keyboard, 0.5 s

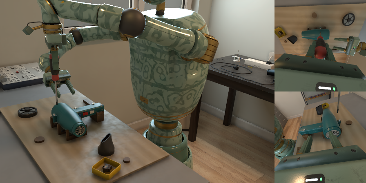R -295 467 1115, 56 42 -71, -78 -1 -62, 56. L -293 303 983, 0 100 0, -39 0 92, 29. Base. Camera 586, 1 37 93, 100 -4 0

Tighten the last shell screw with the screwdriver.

L> a11 f15 s11 q60 x28
